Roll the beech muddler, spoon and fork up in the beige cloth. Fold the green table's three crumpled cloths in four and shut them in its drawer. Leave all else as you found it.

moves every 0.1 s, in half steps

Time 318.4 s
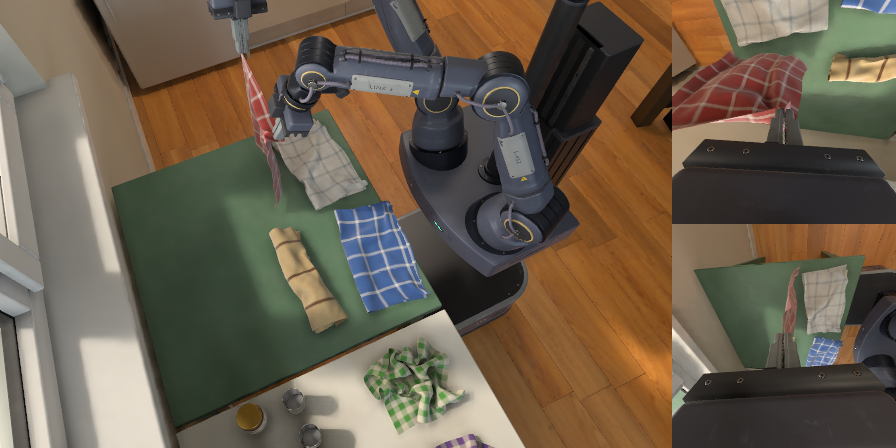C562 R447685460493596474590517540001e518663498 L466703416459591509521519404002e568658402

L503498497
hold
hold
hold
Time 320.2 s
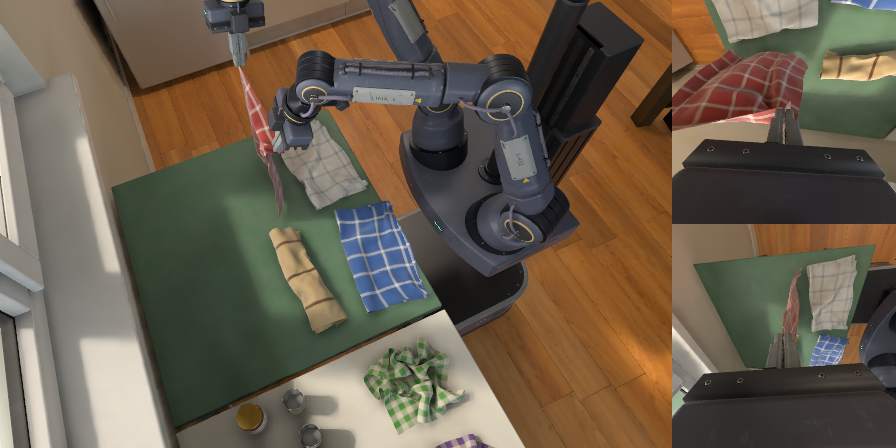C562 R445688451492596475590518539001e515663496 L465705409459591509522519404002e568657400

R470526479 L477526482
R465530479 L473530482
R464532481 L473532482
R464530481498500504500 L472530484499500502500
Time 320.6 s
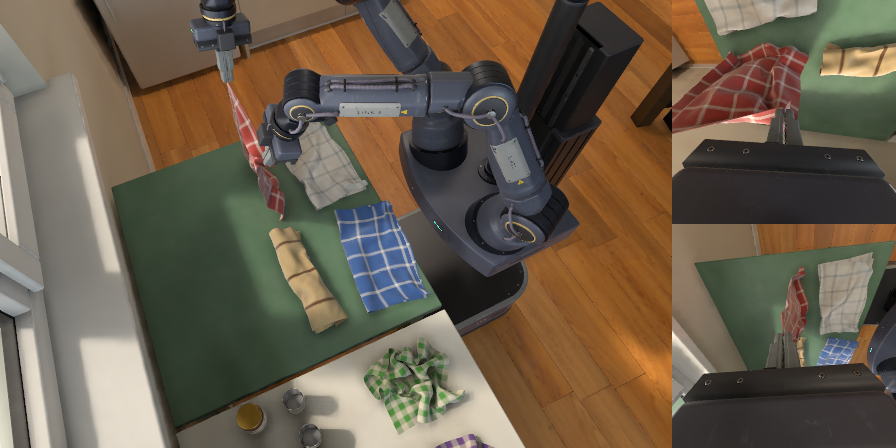C562 R437695447492596474590518539001e509667493 L459712405459591509522519404002e562660400

R467528485498500506500 L471528486
R467528486497500507500 L471528486499500502500
R467530486496500509500 L471530486498500504500
R467530485498500510500 L471528486
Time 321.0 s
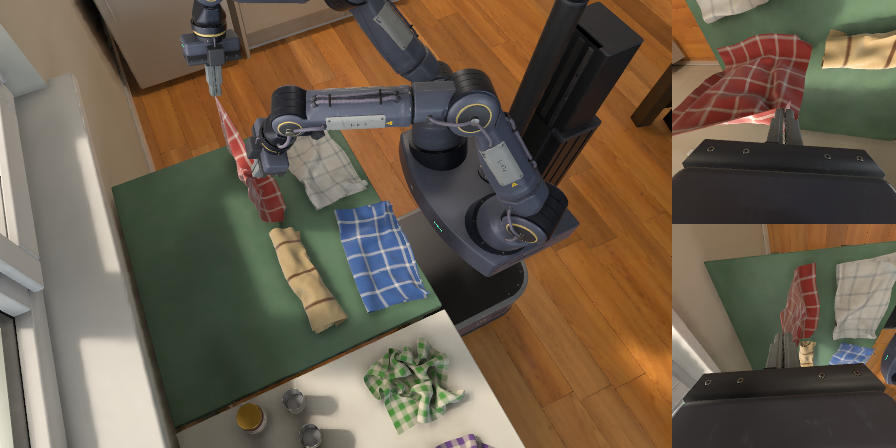C562 R429702444487595472589523539001e505670492 L452719402458590508522519404002e556663399

R467528485498500510500 L472528484500500504500
R467530485496500509500 L472528484500500504500
R469532487496500509500 L471530486498500504500
R469530487497500507500 L470530488498500504500
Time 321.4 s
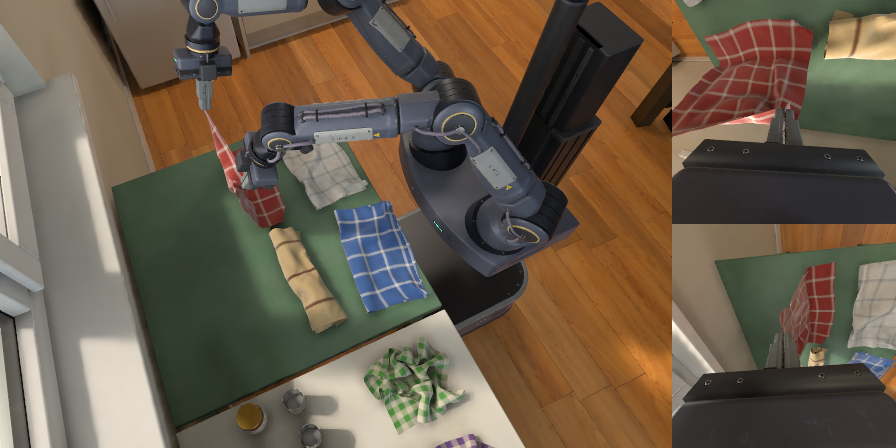C562 R422709441482593470588530538001e502673491 L445725399455589507522519404002e551667398

R469530487497500507500 L471530486500500504500
R467532486497500507500 L472530484500500504500
R469532487499500508500 L474528485500500504500
R469532487499500508500 L471530486500500504500
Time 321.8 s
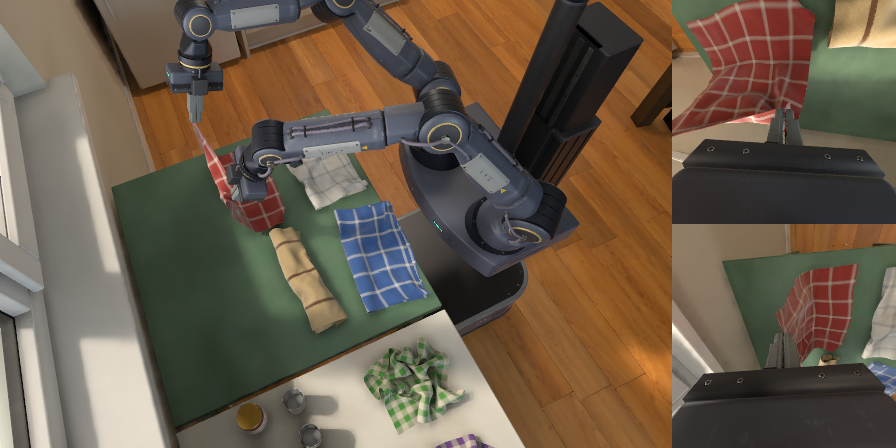C562 R414716438477592468586535538001e498677490 L438732396453588507521519404002e545672396

R471532486497500507500 L471530486500502504500
R469532487497500507500 L472532484500502504500
R469532487498500506500 L473530487500500504500
R469532487498502506500 L471532486500500504500
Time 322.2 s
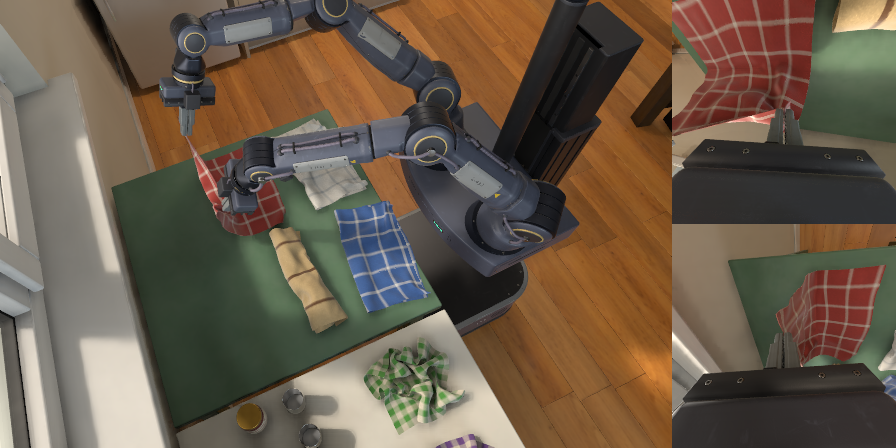C562 R407724435474590466584539537001e494681488 L432739394450587508520520404002e540678394

R470532488500502506500 L471530486
R470532488500500506500 L472532484500500504500
R470532488498500506500 L472532484
R470532488498500506500 L471532486500500504500
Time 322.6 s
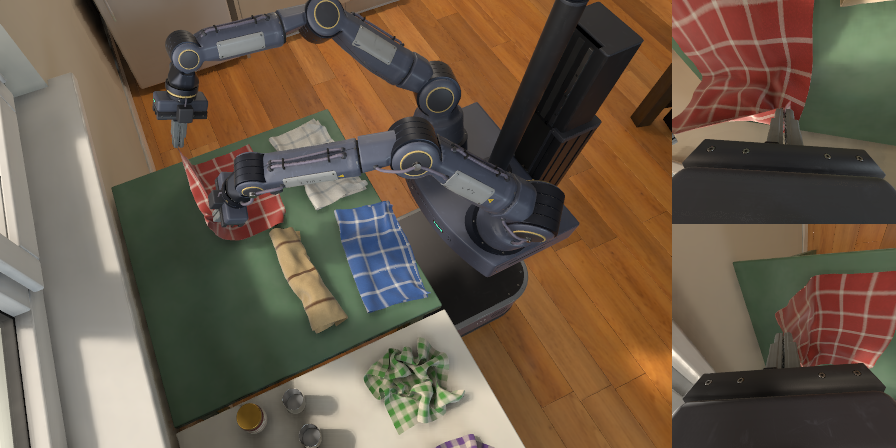C562 R400732432470589465583542536001e490687486 L425746391449585508519521404002e534685392

R472530489498500506500 L474532485
R474526489500500506500 L479526487498502504500
R481520492500500504500 L484520491
R490512494 L490512494499500502500
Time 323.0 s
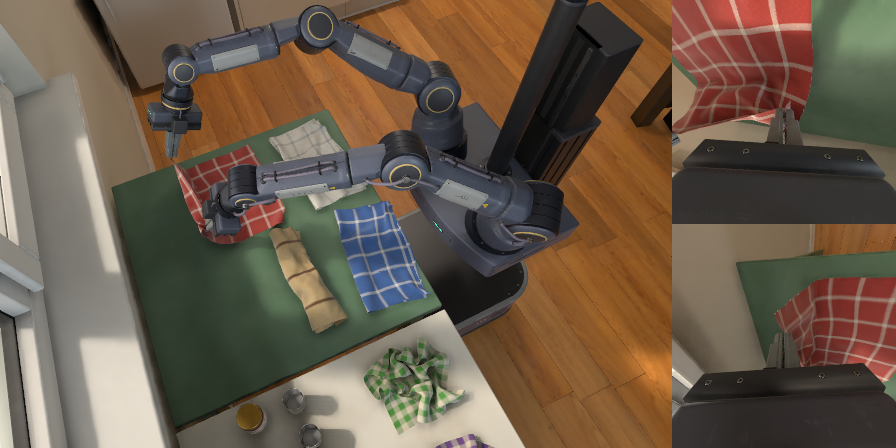C562 R395737430468588464582545536001e486692483 L420752388447584508518521404002e529692390

R494506498499500502500 L496508494
R498502499 L500502496
hold
hold
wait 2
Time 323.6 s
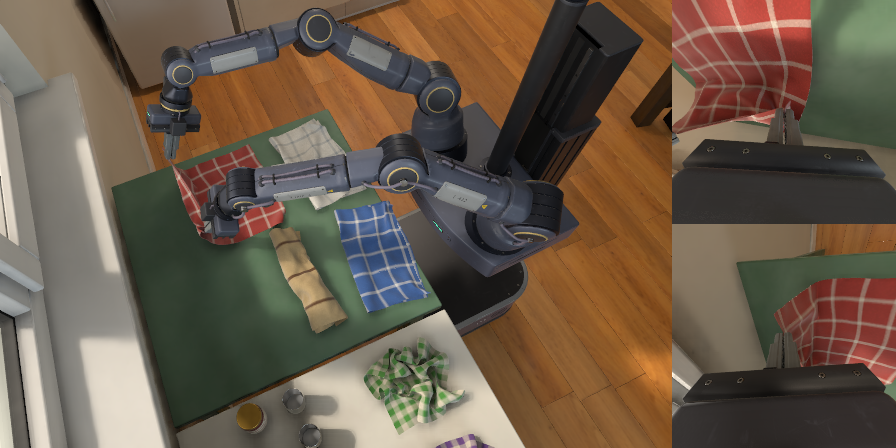C562 R394738429468587463582545536001e486693482 L419753388447584508518521404002e528693389

R506494502 L506494500
R511490505e504500512 L510490502
R519486508 L516484504500498500500
R526486511 L520480508499498497500
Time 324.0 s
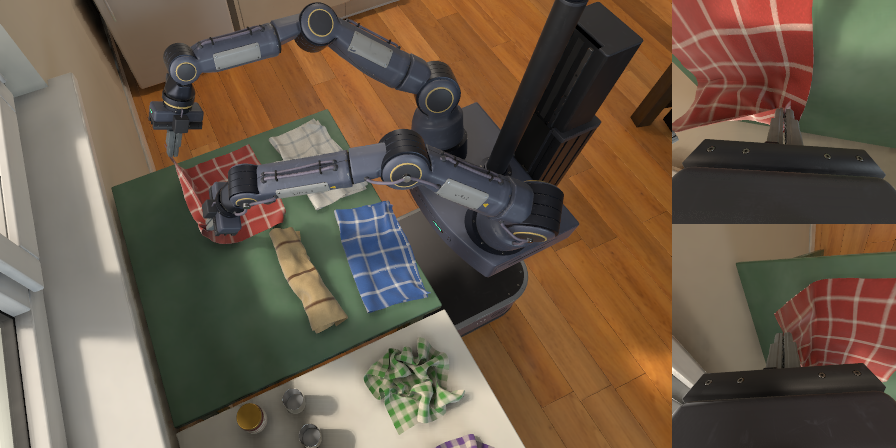C562 R397737431468587463582545536001e487692485 L421751389447584508519521404002e530691390

R533484514499502502500 L528478511497498497500
R539486516 L531476513498496495500
R540490518 L533482515498496495500e518480525
R540498518 L533494515498496495500e518482525
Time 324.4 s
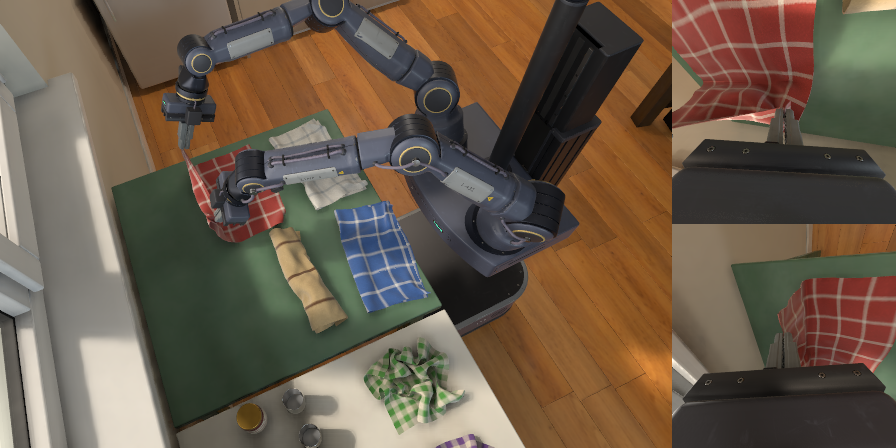C562 R404735435466587463582546535001e492685492 L427747392450586505522518404002e534685394

R538508518499498502500 L534502516498496495500e519480523
R540516518500498504500 L537506515e519480523
R538522518 L536508517498498495500e520484521
R538528518500500504500 L536512517498496495500e516488519
